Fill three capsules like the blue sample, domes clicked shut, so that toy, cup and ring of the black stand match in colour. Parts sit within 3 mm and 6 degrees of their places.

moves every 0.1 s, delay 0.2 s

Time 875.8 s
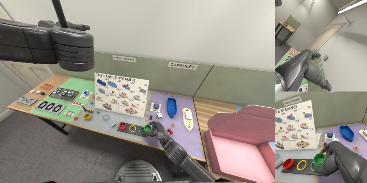C546 R515655316433568530541500591029t514516624i514576625m506545563r490543556l478542551e593626223 L438522351497509600600506502096t515512623i521394624m504394625r487393622l472396602e394506284 E499546

R487517503
R495516501
R500512500
R501507500
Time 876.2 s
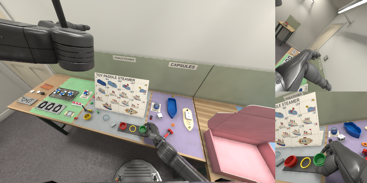C546 R507663318433568530541500591029t514516624i514576625m506545563r490543556l478542551e585630224 L438522351497509600600506502096t515512623i521394624m504394625r487393622l472396602e394507284 E499546

R500505500500500500500
hold
hold
R499499501
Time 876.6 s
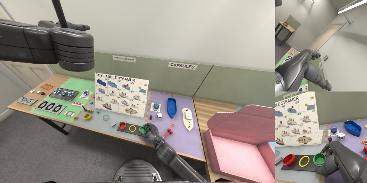C546 R507665318432567530541500591029t514516624i515575625m506545563r490543556l478542551e583630224 L438522351497509600600506502096t515512623i521394624m504394625r487393622l472396602e394507284 E499546

R500494500
R503486500
R509480499
R515479498t502512499i502488499
R519483497
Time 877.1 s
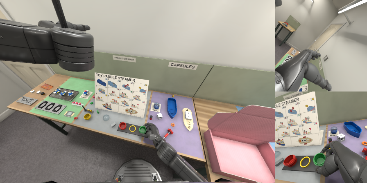C546 R508662318433567530541500591029t514516624i515575625m506545563r490543556l478542551e585630223 L438522351497509600600506502096t515512623i521394624m504394625r487393622l472396602e394507284 E499546

R516488498e520490502
R510493498e514493502
R505496500e507496501
Re502499500
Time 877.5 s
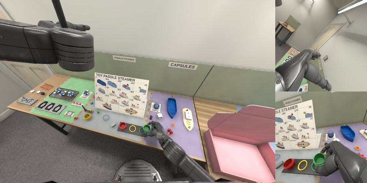C546 R514655317433567530541500591029t515516624i515575626m506545563r490543556l478542551e593626224 L438522351497509600600506502096t515512623i521394624m504394625r487393622l472396602e394507284 E499546

hold
hold
R491504501499499499500
R483510503498499497500
